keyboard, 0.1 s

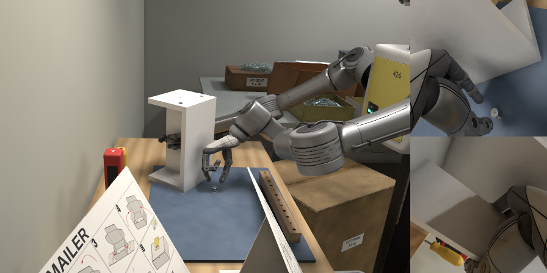R -97 451 1136, -68 3 -73, 73 2 -68, 19, tips 15 24 131, 23 66 131, 5 54 130, -11 65 131. L 62 535 1071, 0 97 -24, 99 -3 -13, 12, tips 15 -31 135, 17 -71 135, 7 -47 80, -11 -43 71. Base. Camera 590, 2 35 94, 100 -6 0

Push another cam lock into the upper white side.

R> x15 L> f3
